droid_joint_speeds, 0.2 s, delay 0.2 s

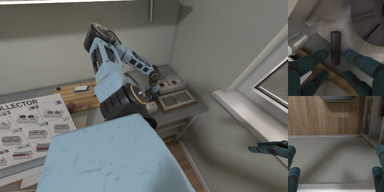R joints 108 22 -87 99 108 -97 -12, 411 -21 275, 0 0 -100, 0 100 0, 112, tips 19 -66 131, 19 66 131, -19 66 131, -19 -66 131. L joints 34 112 -71 115 90 -49 -39, 282 515 26, 4 4 -100, -68 73 0, 22, tips 18 19 131, 19 -19 131, -19 -19 131, -19 19 131. Torso joints 700. Base. Head 72 49. Camera 76 76 578, 20 63 -75, 95 -30 0

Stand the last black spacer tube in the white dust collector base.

[0.00, -0.01, 0.00, -0.01, 0.00, 0.00, -0.01, 0.00, 0.000, 0.000, 0.000, 0.000, 0.000, 0.000, 0.000, 0.000, 0.000, 0.000, 0.000, 0.000, 0.00, -0.01, 0.01, -0.02, 0.01, -0.01, -0.01, 0.88, 0.000, -0.001, -0.005, 0.000, 0.007, -0.004, 0.000, 0.000, 0.000, 0.000, 0.000, 0.000, -0.001, 0.000, 0.000, 0.00, 0.00, 0.00]
